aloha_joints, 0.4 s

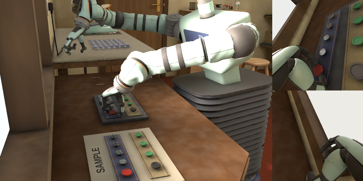R joints 100 58 -57 86 99 -84 51, 679 -135 164, 0 0 -100, 91 42 0, 34, tips 12 8 93, 13 71 94, 6 36 62. L joints 102 71 -91 85 128 -45 -15, 652 217 28, 0 0 -100, -61 79 0, 15, tips 14 -20 91, 15 -58 92, 6 -37 56. Torso joints 103. Base. Camera 926 990 406, -40 -85 -34, -91 42 0
[1.772, 1.232, -1.583, 1.485, 2.236, -0.793, -0.265, 0.19, 0.014, -0.020, 0.091, 0.015, -0.058, 0.092, 0.006, -0.037, 0.056, 1.748, 1.004, -1.002, 1.499, 1.736, -1.461, 0.898, 0.42, 0.012, 0.008, 0.093, 0.013, 0.071, 0.094, 0.006, 0.036, 0.062, 0.103, 0.000, 0.000, 0.000]

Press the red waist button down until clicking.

[1.784, 1.238, -1.579, 1.489, 2.242, -0.809, -0.254, 0.19, 0.014, -0.019, 0.091, 0.014, -0.059, 0.092, 0.006, -0.037, 0.061, 1.748, 1.004, -1.002, 1.499, 1.736, -1.461, 0.899, 0.42, 0.012, 0.007, 0.093, 0.012, 0.072, 0.094, 0.006, 0.036, 0.063, 0.103, 0.000, 0.000, 0.000]
